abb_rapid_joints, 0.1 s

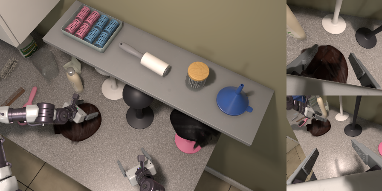R joints 128 58 -109 134 -37 4 117, 474 -92 222, 41 67 -62, 85 -53 0, 104. L joints 120 51 -120 117 -52 -19 141, 602 245 110, 64 -12 -76, -19 -98 0, 96. Torso joints 695. Camera 242 -297 1473, 37 22 -90, 50 -87 -1
T_ROB_R: MoveAbsJ [128.2,58.2,-109.4,133.7,-36.7,3.6,117.2], vmax, fine, tool0;
T_ROB_R: g_MoveTo 104.0;
T_ROB_L: MoveAbsJ [120.0,50.9,-119.8,117.4,-51.7,-18.8,141.2], vmax, fine, tool0;
T_ROB_L: g_MoveTo 96.2;
Set_torso [695.4];

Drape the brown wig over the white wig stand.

T_ROB_L: MoveAbsJ [120.2,51.3,-119.1,125.9,-53.4,-23.6,146.7], vmax, fine, tool0;
T_ROB_L: g_MoveTo 104.0;
